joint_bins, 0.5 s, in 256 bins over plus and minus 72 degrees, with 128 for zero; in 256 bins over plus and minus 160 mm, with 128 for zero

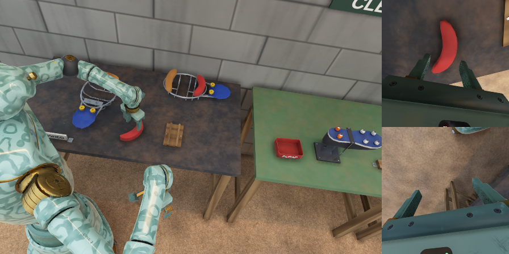R joints 50 84 -44 128 124 -113 79, 339 -379 205, 0 0 -100, -1 100 0, 110. L joints 80 15 -92 78 107 -99 -74, 500 52 84, -1 0 -100, 21 -98 -1, 62. Torso joints 364. Base. Camera 112 -686 1218, 43 40 -81, 78 -62 11

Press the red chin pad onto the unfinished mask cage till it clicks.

128 128 128 128 128 128 128 255 125 126 128 125 125 130 126 144 128 128 128 128
